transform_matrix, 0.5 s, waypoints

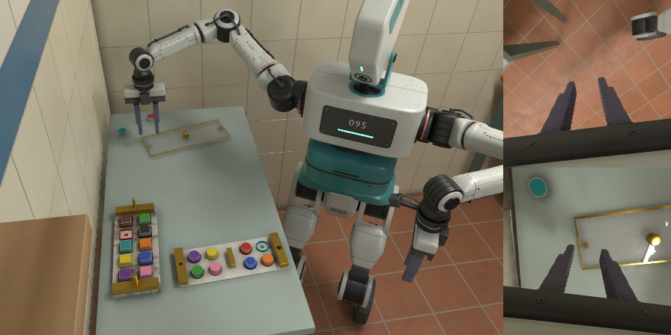R 123 -683 70, 5 3 -100, -51 86 0, 44. L 449 210 113, 0 0 -100, -100 3 0, 38. Base. Camera 1256 33 1014, -73 -22 -64, -32 94 5
right matrix: -0.861 -0.505 0.053 0.123 -0.505 0.863 0.029 -0.683 -0.060 -0.002 -0.998 0.070; gripper: 0.044
left matrix: -0.031 -1.000 -0.002 0.449 -1.000 0.031 -0.002 0.210 0.002 0.002 -1.000 0.113; gripper: 0.038
base: 0.000 0.000 0.000

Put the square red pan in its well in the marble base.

right matrix: -0.862 -0.507 0.005 -0.027 -0.507 0.862 0.003 -0.757 -0.006 0.000 -1.000 0.046
